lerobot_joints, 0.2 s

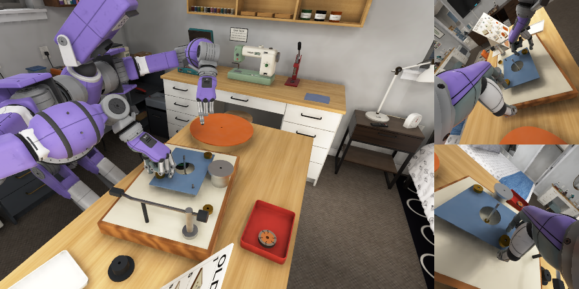R joints 129 66 -89 136 62 -82 73, 460 -195 968, 0 0 -100, 100 -3 0, 32, tips 15 14 124, 15 80 125, 6 43 74, -10 40 66. L joints 131 39 -81 95 110 -68 -17, 520 39 1050, 0 0 -100, -26 96 0, 32, tips 16 -14 124, 15 -79 126, 6 -44 74, -10 -40 66. Torso joints 360. Base. Camera 741 -649 1423, -19 80 -56, 97 25 3
{"right_j1.pos": 128.9, "right_j2.pos": 66.2, "right_j3.pos": -89.3, "right_j4.pos": 136.0, "right_j5.pos": 62.1, "right_j6.pos": -81.7, "right_j7.pos": 73.5, "right_grip.pos": 34, "right_thumb_x.pos": 14.8, "right_thumb_y.pos": 14.2, "right_thumb_z.pos": 124.2, "right_index_x.pos": 15.1, "right_index_y.pos": 79.5, "right_index_z.pos": 125.2, "right_middle_x.pos": 5.9, "right_middle_y.pos": 43.3, "right_middle_z.pos": 74.1, "right_ring_x.pos": -10.2, "right_ring_y.pos": 40.3, "right_ring_z.pos": 65.6, "left_j1.pos": 131.1, "left_j2.pos": 38.7, "left_j3.pos": -81.3, "left_j4.pos": 95.1, "left_j5.pos": 109.6, "left_j6.pos": -68.4, "left_j7.pos": -17.4, "left_grip.pos": 34, "left_thumb_x.pos": 15.5, "left_thumb_y.pos": -13.7, "left_thumb_z.pos": 124.5, "left_index_x.pos": 15.5, "left_index_y.pos": -78.9, "left_index_z.pos": 125.7, "left_middle_x.pos": 6.0, "left_middle_y.pos": -43.5, "left_middle_z.pos": 74.0, "left_ring_x.pos": -9.9, "left_ring_y.pos": -40.0, "left_ring_z.pos": 65.8, "t1.pos": 359.8, "forward.pos": 0.0, "left.pos": 0.0, "turn_left.pos": 0.0}

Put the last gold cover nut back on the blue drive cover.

{"right_j1.pos": 131.2, "right_j2.pos": 65.8, "right_j3.pos": -87.0, "right_j4.pos": 134.7, "right_j5.pos": 66.1, "right_j6.pos": -83.6, "right_j7.pos": 71.7, "right_grip.pos": 34, "right_thumb_x.pos": 14.2, "right_thumb_y.pos": 14.0, "right_thumb_z.pos": 124.2, "right_index_x.pos": 15.2, "right_index_y.pos": 80.3, "right_index_z.pos": 124.9, "right_middle_x.pos": 5.8, "right_middle_y.pos": 43.3, "right_middle_z.pos": 73.3, "right_ring_x.pos": -10.2, "right_ring_y.pos": 40.3, "right_ring_z.pos": 65.8, "left_j1.pos": 131.7, "left_j2.pos": 39.5, "left_j3.pos": -81.6, "left_j4.pos": 96.5, "left_j5.pos": 108.7, "left_j6.pos": -67.9, "left_j7.pos": -14.7, "left_grip.pos": 34, "left_thumb_x.pos": 16.2, "left_thumb_y.pos": -13.8, "left_thumb_z.pos": 124.4, "left_index_x.pos": 15.5, "left_index_y.pos": -78.7, "left_index_z.pos": 125.7, "left_middle_x.pos": 5.8, "left_middle_y.pos": -43.6, "left_middle_z.pos": 73.7, "left_ring_x.pos": -9.9, "left_ring_y.pos": -40.2, "left_ring_z.pos": 65.5, "t1.pos": 359.8, "forward.pos": 0.0, "left.pos": 0.0, "turn_left.pos": 0.0}
